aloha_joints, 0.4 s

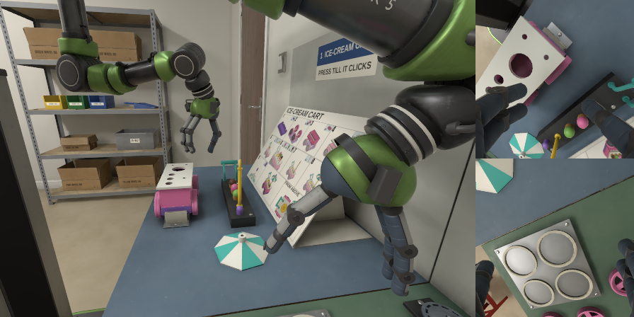R joints 15 47 18 3 -115 5, 553 -342 119, -17 5 -98, 93 -33 -18, 126, tips 0 -75 146, 12 74 147, -12 74 147. L joints -24 -8 110 -25 -86 -121, 401 98 156, -16 -12 -98, 79 58 -20, 57, tips 0 38 146, 12 -37 147, -12 -36 146. Torso joints 794. Base. Camera 399 -541 313, 17 94 -29, 99 -17 1
[-0.428, -0.146, 1.914, -0.429, -1.508, -2.105, 0.45, 0.000, 0.038, 0.146, 0.012, -0.037, 0.147, -0.012, -0.036, 0.146, 0.264, 0.818, 0.315, 0.059, -2.003, 0.083, 1.00, 0.000, -0.075, 0.146, 0.012, 0.074, 0.147, -0.012, 0.074, 0.147, 0.794, 0.000, 0.000, 0.000]

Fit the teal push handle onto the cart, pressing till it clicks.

[-0.111, 0.025, 1.729, -0.296, -1.691, -1.793, 0.45, 0.000, 0.037, 0.146, 0.012, -0.037, 0.147, -0.012, -0.037, 0.147, 0.264, 0.817, 0.317, 0.059, -2.003, 0.083, 1.00, 0.000, -0.075, 0.146, 0.012, 0.074, 0.147, -0.012, 0.074, 0.147, 0.794, 0.000, 0.000, 0.000]
